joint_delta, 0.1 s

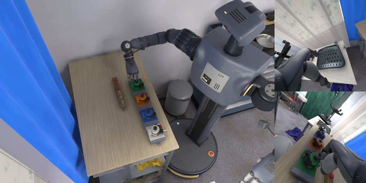R joints -43 39 45 107 103 -89 -87, 240 -431 90, 9 20 -98, 39 90 21, 0, tips 21 44 81, 17 49 125, 6 44 75, -10 41 67, -22 39 60. L joints 79 96 -47 134 90 -83 39, 379 359 400, 0 0 -100, -100 0 0, 96, tips 15 12 123, 21 -106 124, 4 -106 125, -13 -107 122, -28 -104 102. Torso joints 845. Base. Camera 809 235 1199, -38 -43 -82, -75 66 0

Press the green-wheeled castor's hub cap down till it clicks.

R505501491489493504492500t500500500i500500500m500500500r500500500l500500500 L500489503500496491507500 B500500500
